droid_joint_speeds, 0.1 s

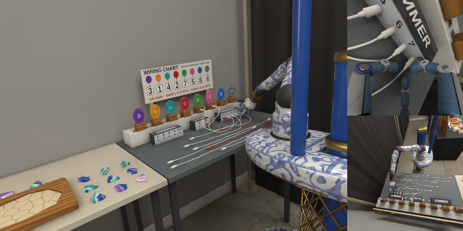R joints 68 68 45 80 -33 12 36, 642 -374 853, 68 -4 -73, 31 -89 33, 28, tips 0 -23 133, 18 11 131, -19 11 132. Torso joints 543. Base. Camera -491 943 1347, 81 -52 -26, -56 -82 -11

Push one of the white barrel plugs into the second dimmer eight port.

[0.58, -0.11, 0.70, 0.22, -0.04, 0.68, -0.65, 0.68, 0.000, 0.013, -0.003, 0.000, 0.000, 0.000, 0.018, 0.003, -0.001, 0.000, 0.000, 0.000, 0.00]
